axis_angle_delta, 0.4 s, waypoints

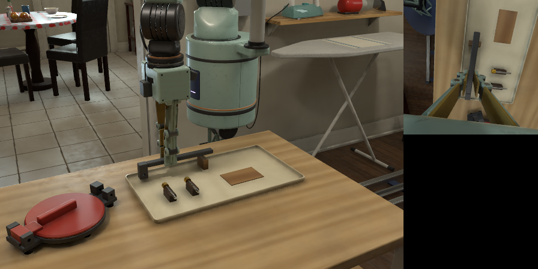R 458 534 65, 0 0 -100, 1 100 0, 17. Camera 808 1423 538, -41 -82 -40, -89 45 0

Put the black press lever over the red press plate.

position: 1.4 0.4 3.8; rotation: 0.01 -0.01 -1.00 20.4; gripper: 0.0
